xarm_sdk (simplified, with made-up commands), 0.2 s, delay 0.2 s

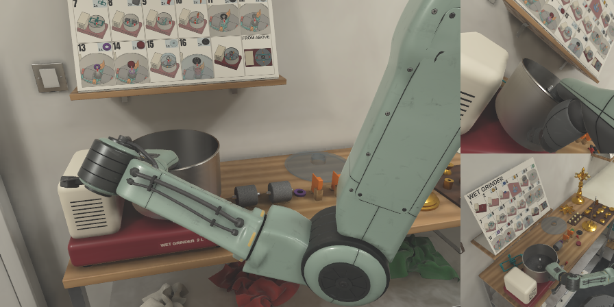R 568 -86 163, 11 -31 -94, 31 -89 33, 2, tips 19 41 149, 27 61 149, 6 62 148, -16 69 145. Base. Camera 115 381 562, 45 -78 -43, -87 -49 -3
arm.set_servo_cartesian([567.8, -85.7, 163.0, 160.5, 0.0, 19.4])
arm.set_gripper_position(14)
arm.move_thumb(19.0, 40.5, 149.3)
arm.move_index(26.7, 61.2, 149.3)
arm.move_middle(6.4, 61.9, 148.1)
arm.move_ring(-15.8, 68.5, 144.9)
base.move(0.0, 0.0, 0.0)

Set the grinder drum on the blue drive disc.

arm.set_servo_cartesian([566.9, -84.7, 162.2, 159.2, 0.3, 19.5])
arm.set_gripper_position(71)
arm.move_thumb(19.2, 36.0, 148.3)
arm.move_index(26.6, 67.5, 149.1)
arm.move_middle(6.4, 68.1, 148.1)
arm.move_ring(-15.9, 74.0, 144.8)
base.move(-0.2, 0.0, 0.0)
